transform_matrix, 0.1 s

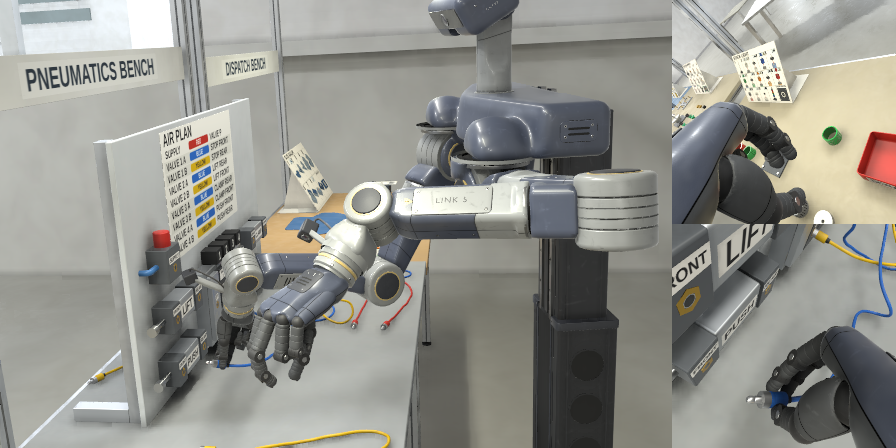R 571 -82 935, 29 15 -95, -6 -98 -18, 8, tips 10 36 124, 25 56 126, 7 62 127, -10 43 56, -22 42 51. L 411 455 1150, 17 12 -98, -77 -60 -21, 27, tips 15 -26 124, 24 -67 125, 6 -68 125, -10 -40 66, -21 -39 60. Base. Camera 341 1334 1557, -1 -97 -24, -100 2 -5
right matrix: 0.956 -0.063 0.288 0.571 -0.111 -0.982 0.153 -0.082 0.273 -0.178 -0.945 0.935; gripper: 0.008; thumb: 0.010 0.036 0.124; index: 0.025 0.056 0.126; middle: 0.007 0.062 0.127; ring: -0.010 0.043 0.056; little: -0.022 0.042 0.051
left matrix: 0.613 -0.772 0.167 0.411 -0.790 -0.601 0.124 0.455 0.005 -0.208 -0.978 1.150; gripper: 0.027; thumb: 0.015 -0.026 0.124; index: 0.024 -0.067 0.125; middle: 0.006 -0.068 0.125; ring: -0.010 -0.040 0.066; little: -0.021 -0.039 0.060
base: 0.000 0.000 0.000

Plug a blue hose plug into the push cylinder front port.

right matrix: 0.962 0.083 0.262 0.542 0.032 -0.981 0.193 -0.083 0.273 -0.178 -0.946 0.945; gripper: 0.000; thumb: 0.017 0.060 0.115; index: 0.021 0.042 0.121; middle: 0.005 0.045 0.120; ring: -0.011 0.043 0.056; little: -0.021 0.041 0.052
left matrix: 0.613 -0.772 0.167 0.410 -0.790 -0.601 0.124 0.455 0.004 -0.208 -0.978 1.151; middle: 0.006 -0.067 0.125; ring: -0.010 -0.040 0.065
